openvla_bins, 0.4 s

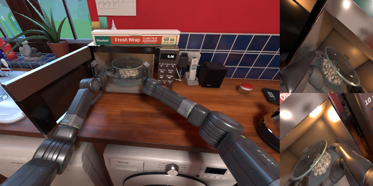R -29 -124 736, -76 -17 63, 63 -47 62, 96, tips 15 -26 115, 21 120 115, 4 121 116, -12 121 113, -28 117 93. L -133 -128 738, 81 -13 57, 55 51 -67, 96, tips 15 26 115, 21 -120 115, 4 -120 116, -13 -121 113, -28 -116 93. Base. Head 0 34. Camera 1389, 0 -80 -60

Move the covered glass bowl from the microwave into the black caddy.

128 111 150 128 125 126 255 128 128 128 128 128 128 128 128 128 128 128 128 128 128 128 132 111 150 128 130 131 255 128 128 128 128 128 128 128 128 128 128 128 128 128 128 128 128 128 128 128 128
